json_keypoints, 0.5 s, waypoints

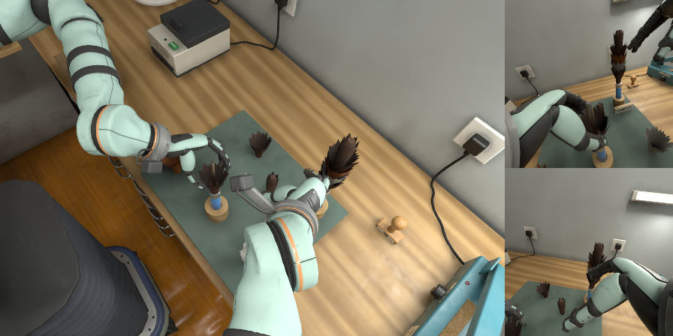R 539 -238 281, 8 61 -79, 99 -14 -1, 79, tips 13 -7 104, 17 84 106, 3 86 105. L 471 -117 199, 14 -53 -84, -97 -25 0, 47, tips 13 -12 104, 18 -74 106, 3 -68 106. Base. Camera 336 -392 764, 32 38 -87, 82 -57 5
{"right": {"points": [529.3, -311.0, 375.9, 490.1, -230.7, 281.7, 588.5, -244.8, 281.1], "thumb": [12.6, -6.9, 104.3], "index": [17.4, 84.3, 105.8], "middle": [3.2, 85.9, 105.4]}, "left": {"points": [454.7, -53.5, 299.4, 438.9, -125.4, 199.0, 503.5, -109.0, 199.2], "thumb": [13.1, -11.8, 104.5], "index": [17.6, -73.7, 106.5], "middle": [3.4, -68.5, 105.6]}, "base": [0.0, 0.0, 0.000]}

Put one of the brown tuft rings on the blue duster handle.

{"right": {"points": [507.1, -329.1, 322.6, 466.5, -251.5, 226.8, 565.2, -263.6, 226.7], "thumb": [12.7, -6.9, 104.4], "index": [17.4, 86.0, 105.8], "middle": [3.3, 86.1, 105.4]}, "left": {"points": [449.6, -30.9, 305.5, 432.9, -103.1, 205.0, 499.4, -86.2, 205.3], "thumb": [13.0, -10.5, 104.5], "index": [17.6, -75.2, 106.5], "middle": [3.3, -69.6, 105.6]}, "base": [-0.1, 0.0, 0.000]}
